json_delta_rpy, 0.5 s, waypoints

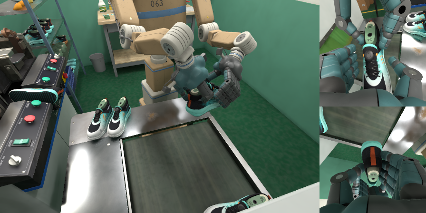R 660 -132 328, -1 43 -90, -99 -10 -4, 42, tips 0 -35 180, 43 33 183, 14 33 183, -14 33 183, -43 33 183. L 657 -55 295, 25 -76 -60, -96 -10 -27, 96, tips 0 63 181, 43 -59 184, 14 -59 184, -14 -59 184, -43 -59 184. Camera 1059 -492 747, -66 31 -69, 44 90 -3

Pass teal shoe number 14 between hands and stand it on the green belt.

{"right": {"position": {"x": 0.2, "y": 0.2, "z": 2.3}, "rotation": {"roll": 0.2, "pitch": -0.4, "yaw": -0.1}, "grip": 0.18, "thumb": {"thumb_x": 0.0, "thumb_y": 20.5, "thumb_z": -5.8}, "index": {"index_x": 0.0, "index_y": -8.7, "index_z": -2.1}, "middle": {"middle_x": 0.0, "middle_y": -9.3, "middle_z": -2.1}, "ring": {"ring_x": 0.0, "ring_y": -10.0, "ring_z": -2.1}, "little": {"little_x": 0.0, "little_y": -8.6, "little_z": -2.1}}, "left": {"position": {"x": -0.1, "y": 0.2, "z": 0.1}, "grip": 0.41, "thumb": {"thumb_x": 0.0, "thumb_y": -16.3, "thumb_z": 0.0}, "index": {"index_x": 0.0, "index_y": 19.5, "index_z": 0.1}, "middle": {"middle_x": 0.0, "middle_y": 19.5, "middle_z": 0.1}, "ring": {"ring_x": 0.0, "ring_y": 19.5, "ring_z": 0.1}, "little": {"little_x": 0.0, "little_y": 19.5, "little_z": 0.1}}}
